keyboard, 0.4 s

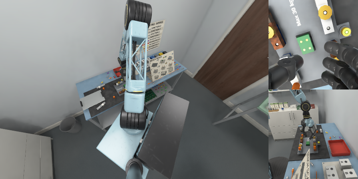R -111 829 732, -1 100 -1, -17 1 99, 33, tips 0 -30 175, 30 27 178, 0 27 178, -30 27 178. Base. Camera 968, 0 82 57, 100 0 0

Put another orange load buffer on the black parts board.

> d49 w71 e13 x1
